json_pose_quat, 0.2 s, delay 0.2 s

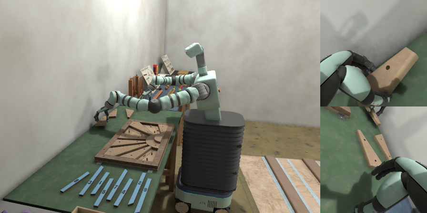R 541 -51 65, 1 0 -100, 76 65 0, 64, tips 12 1 104, 18 78 105, 3 78 105. L 741 342 35, 0 0 -100, -97 -23 0, 48, tips 12 -8 105, 18 -67 105, 3 -70 105. Base. Camera 78 1668 638, 18 -93 -32, -98 -21 4
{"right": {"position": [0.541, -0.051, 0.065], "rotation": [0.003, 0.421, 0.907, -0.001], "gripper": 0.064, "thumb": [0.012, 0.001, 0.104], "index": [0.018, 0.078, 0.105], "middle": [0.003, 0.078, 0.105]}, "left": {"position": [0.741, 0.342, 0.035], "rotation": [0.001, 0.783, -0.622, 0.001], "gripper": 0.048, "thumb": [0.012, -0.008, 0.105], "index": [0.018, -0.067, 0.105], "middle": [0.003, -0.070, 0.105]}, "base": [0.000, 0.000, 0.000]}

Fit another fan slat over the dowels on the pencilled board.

{"right": {"position": [0.541, -0.051, 0.066]}, "left": {"position": [0.680, 0.390, 0.068], "rotation": [0.000, 0.763, -0.646, 0.001], "gripper": 0.033, "thumb": [0.014, -0.030, 0.102], "index": [0.018, -0.051, 0.102], "middle": [0.003, -0.065, 0.104]}}
